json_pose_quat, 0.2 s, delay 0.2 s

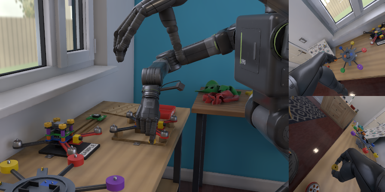R 400 17 813, -1 -1 -100, 22 97 -1, 9, tips 15 30 124, 15 63 125, 7 45 63, -10 43 56, -22 41 51. L 449 387 1136, 0 0 -100, -100 0 0, 96, tips 15 12 123, 21 -106 124, 4 -106 125, -13 -107 122, -28 -104 102. Camera 509 978 1194, -8 -97 -23, -100 8 2
{"right": {"position": [0.400, 0.017, 0.813], "rotation": [0.004, -0.112, -0.994, 0.004], "gripper": 0.009, "thumb": [0.015, 0.030, 0.124], "index": [0.015, 0.063, 0.125], "middle": [0.007, 0.045, 0.063], "ring": [-0.010, 0.043, 0.056], "little": [-0.022, 0.041, 0.051]}, "left": {"position": [0.449, 0.387, 1.136], "rotation": [0.001, 0.707, -0.707, 0.000], "gripper": 0.096, "thumb": [0.015, 0.012, 0.123], "index": [0.021, -0.106, 0.124], "middle": [0.004, -0.106, 0.125], "ring": [-0.013, -0.107, 0.122], "little": [-0.028, -0.104, 0.102]}}

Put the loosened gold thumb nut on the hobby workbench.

{"right": {"position": [0.400, 0.019, 0.778], "rotation": [-0.001, -0.168, -0.986, 0.001], "gripper": 0.000, "thumb": [0.016, 0.045, 0.120], "index": [0.017, 0.048, 0.120], "little": [-0.021, 0.041, 0.052]}, "left": {"position": [0.449, 0.386, 1.136]}}
